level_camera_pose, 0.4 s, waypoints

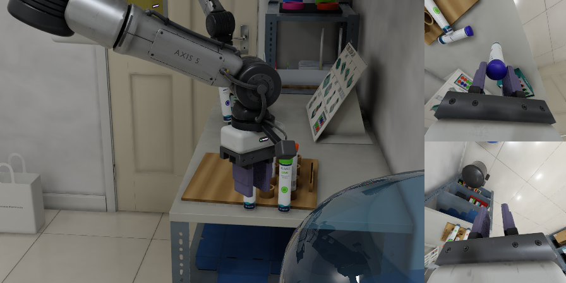R 64 396 895, 1 100 0, -81 0 -58, 26. L 38 448 1854, 8 100 -4, -63 8 77, 33. Base. Camera 1528, 0 34 94, 100 0 0
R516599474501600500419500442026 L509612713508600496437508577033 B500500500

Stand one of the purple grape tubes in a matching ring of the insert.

L508611728511599494410512542028
